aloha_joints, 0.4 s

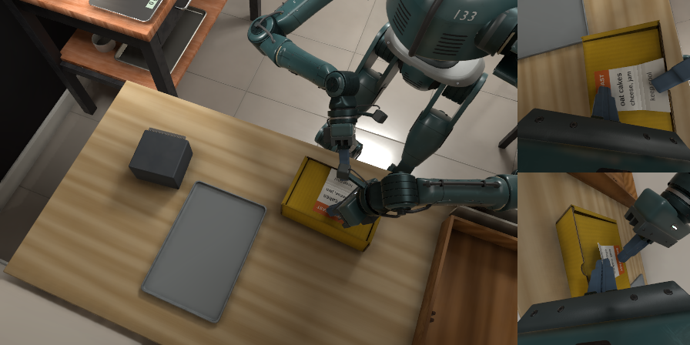R joints 57 25 -66 116 -149 62 147, 491 54 99, 62 58 -53, 56 14 81, 0. L joints 80 32 -73 81 90 -74 -52, 575 84 91, 19 -44 -88, -97 8 -25, 0. Torso joints 348. Base. Camera 917 177 1014, -30 -28 -91, -65 76 -2
[1.404, 0.557, -1.274, 1.412, 1.565, -1.287, -0.904, 0.00, 1.002, 0.442, -1.149, 2.027, -2.599, 1.090, 2.559, 0.00, 0.348, 0.000, 0.000, 0.000]

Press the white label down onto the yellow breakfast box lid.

[1.397, 0.555, -1.278, 1.407, 1.563, -1.284, -0.908, 0.00, 1.007, 0.441, -1.147, 2.026, -2.594, 1.093, 2.558, 0.11, 0.347, 0.000, 0.000, 0.000]
